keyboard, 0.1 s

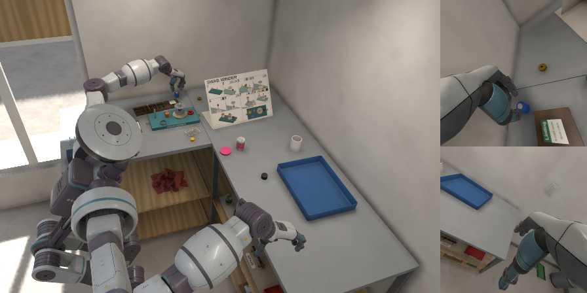R 238 1073 707, 0 100 0, 96 0 27, 119, tips 21 -14 152, 30 130 154, 6 130 155. L -237 1315 2087, -10 99 10, -70 0 -72, 36, tips 21 -30 154, 34 -86 155, 9 -87 154. Base. Camera 1387, 3 66 75, 100 -4 0

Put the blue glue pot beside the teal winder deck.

L> a1 f6 k1
